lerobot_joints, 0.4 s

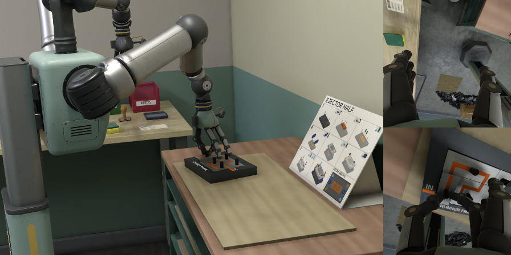R joints 116 -10 -124 84 -55 28 -110, 514 84 71, 1 -2 -100, 41 -91 3, 6, tips 0 -14 144, 23 82 144, 0 9 146, -23 78 145. L joints 4 143 -15 102 -67 49 -166, 375 552 309, 0 0 -100, 0 -100 0, 126, tips 0 76 145, 23 -74 147, 0 -74 147, -23 -74 147. Torso joints 737. Base. Camera -217 -1640 616, 36 90 -24, 92 -38 -6
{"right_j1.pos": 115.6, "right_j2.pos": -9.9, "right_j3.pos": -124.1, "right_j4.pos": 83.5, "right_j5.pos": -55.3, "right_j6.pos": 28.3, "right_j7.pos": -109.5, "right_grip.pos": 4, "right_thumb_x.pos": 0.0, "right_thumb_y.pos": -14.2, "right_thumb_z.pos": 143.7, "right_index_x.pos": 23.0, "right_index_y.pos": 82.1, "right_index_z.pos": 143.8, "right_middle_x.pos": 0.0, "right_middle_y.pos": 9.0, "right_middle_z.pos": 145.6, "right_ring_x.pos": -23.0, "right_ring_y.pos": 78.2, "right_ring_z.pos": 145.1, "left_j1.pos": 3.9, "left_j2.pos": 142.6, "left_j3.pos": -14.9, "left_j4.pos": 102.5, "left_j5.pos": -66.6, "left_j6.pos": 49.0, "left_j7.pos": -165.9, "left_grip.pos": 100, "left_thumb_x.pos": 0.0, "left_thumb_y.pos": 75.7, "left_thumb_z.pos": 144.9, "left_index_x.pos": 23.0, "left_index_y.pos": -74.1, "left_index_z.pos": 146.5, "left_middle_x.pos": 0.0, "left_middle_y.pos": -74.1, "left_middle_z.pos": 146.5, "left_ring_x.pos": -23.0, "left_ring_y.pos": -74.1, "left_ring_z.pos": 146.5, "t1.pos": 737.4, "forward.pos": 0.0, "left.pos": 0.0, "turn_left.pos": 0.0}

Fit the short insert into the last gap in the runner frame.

{"right_j1.pos": 114.5, "right_j2.pos": -10.2, "right_j3.pos": -124.7, "right_j4.pos": 83.3, "right_j5.pos": -54.8, "right_j6.pos": 27.3, "right_j7.pos": -109.4, "right_grip.pos": 0, "right_thumb_x.pos": 0.0, "right_thumb_y.pos": 1.5, "right_thumb_z.pos": 136.5, "right_index_x.pos": 23.0, "right_index_y.pos": 81.7, "right_index_z.pos": 144.0, "right_middle_x.pos": 0.0, "right_middle_y.pos": -15.2, "right_middle_z.pos": 132.2, "right_ring_x.pos": -23.0, "right_ring_y.pos": 78.2, "right_ring_z.pos": 144.9, "left_j1.pos": 3.9, "left_j2.pos": 142.6, "left_j3.pos": -14.9, "left_j4.pos": 102.5, "left_j5.pos": -66.6, "left_j6.pos": 49.0, "left_j7.pos": -165.9, "left_grip.pos": 100, "left_thumb_x.pos": 0.0, "left_thumb_y.pos": 75.7, "left_thumb_z.pos": 144.9, "left_index_x.pos": 23.0, "left_index_y.pos": -74.1, "left_index_z.pos": 146.5, "left_middle_x.pos": 0.0, "left_middle_y.pos": -74.1, "left_middle_z.pos": 146.5, "left_ring_x.pos": -23.0, "left_ring_y.pos": -74.1, "left_ring_z.pos": 146.5, "t1.pos": 737.4, "forward.pos": 0.0, "left.pos": 0.1, "turn_left.pos": 0.0}
